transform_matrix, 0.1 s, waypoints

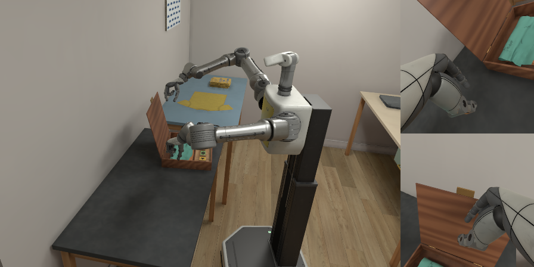R 629 -424 369, 8 47 -88, 100 -8 4, 16, tips 15 28 134, 16 74 136, 7 47 80, -11 43 71. L 585 -55 179, 0 0 -100, -77 64 0, 17, tips 15 -27 135, 16 -74 136, 7 -47 80, -11 -44 71. Base. Camera 537 1458 1118, -5 -88 -46, -100 3 4
right matrix: 0.050 0.996 0.077 0.629 0.879 -0.081 0.469 -0.424 0.473 0.044 -0.880 0.369; gripper: 0.016; thumb: 0.015 0.028 0.134; index: 0.016 0.074 0.136; middle: 0.007 0.047 0.080; ring: -0.011 0.043 0.071
left matrix: -0.641 -0.768 0.002 0.585 -0.768 0.641 -0.005 -0.055 0.002 -0.005 -1.000 0.179; gripper: 0.017; thumb: 0.015 -0.027 0.135; index: 0.016 -0.074 0.136; middle: 0.007 -0.047 0.080; ring: -0.011 -0.044 0.071
base: 0.000 0.000 0.000

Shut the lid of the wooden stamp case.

right matrix: 0.052 0.996 0.079 0.680 0.875 -0.083 0.477 -0.416 0.482 0.044 -0.875 0.419; gripper: 0.022; thumb: 0.014 0.024 0.134; index: 0.016 0.078 0.136; middle: 0.006 0.047 0.079
left matrix: -0.634 -0.773 -0.004 0.585 -0.773 0.634 0.001 -0.055 0.001 0.004 -1.000 0.178; thumb: 0.014 -0.027 0.134; index: 0.016 -0.074 0.135; middle: 0.007 -0.048 0.080; ring: -0.011 -0.043 0.070
base: 0.000 0.000 0.001
